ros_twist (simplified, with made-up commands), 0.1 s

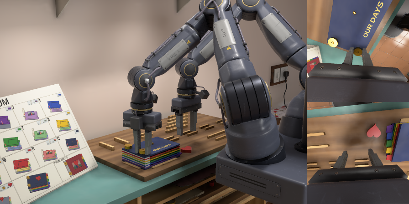R 417 33 73, 0 0 -100, -1 100 0, 60. L 369 287 78, 0 0 -100, -95 -31 0, 24. Base. Camera -524 1078 519, 71 -67 -24, -69 -73 -2

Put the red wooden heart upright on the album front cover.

right_twist: {linear: {x: 0.000, y: 0.000, z: 0.000}, angular: {x: 0.00, y: 0.00, z: 0.00}}
right_gripper: {position: 0.060}
left_twist: {linear: {x: 0.000, y: 0.000, z: 0.000}, angular: {x: 0.02, y: 0.00, z: -2.26}}
left_gripper: {position: 0.000}
cmd_vel: {linear: {x: 0.000, y: 0.000}, angular: {z: 0.00}}
